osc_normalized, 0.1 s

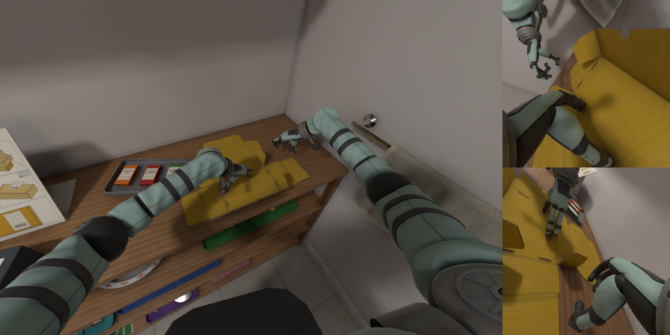R 621 -281 924, 13 6 -99, 52 85 11, 26, tips 13 13 90, 13 66 91, 5 37 62. L 539 -80 873, 16 4 -99, -37 93 -2, 81, tips 13 9 102, 18 -89 104, 3 -90 105. Base. Head -13 43. Camera 111 -19 1420, 66 -17 -74, -23 -97 2

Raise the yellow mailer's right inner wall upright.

[-0.055, -0.101, -0.052, 0.023, 0.023, -0.135, 0.35, 0.000, 0.000, 0.000, 0.000, 0.000, 0.000, 0.000, 0.000, 0.000, 0.000, 0.000, 0.000, 0.000, 0.000, 0.000, -0.76, 0.000, 0.000, 0.000, 0.000, 0.000, 0.000, 0.000, 0.000, 0.000, 0.000, 0.000, 0.000, 0.000, 0.000]
